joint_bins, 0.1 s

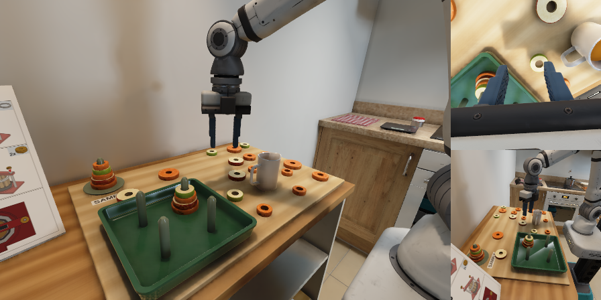R joints -21 12 106 1 62 55, 493 165 142, -1 0 -100, -56 -83 0, 45. Torso joints 457. Base. Camera 120 501 306, 69 -63 -34, -66 -75 4

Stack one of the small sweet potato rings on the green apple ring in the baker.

137 129 133 128 123 119 104 128 128 128 128
